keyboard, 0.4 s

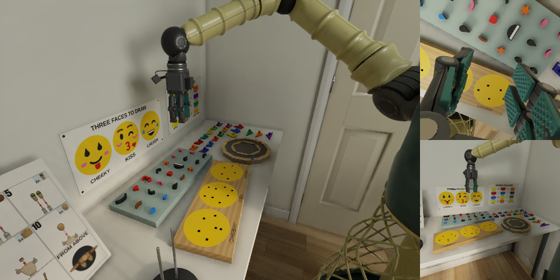R -104 229 682, 1 100 -1, 18 1 98, 50. Base. Camera 510, 0 43 90, 100 0 0

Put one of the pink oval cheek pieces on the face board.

> a42 f64 w77 e5 x14
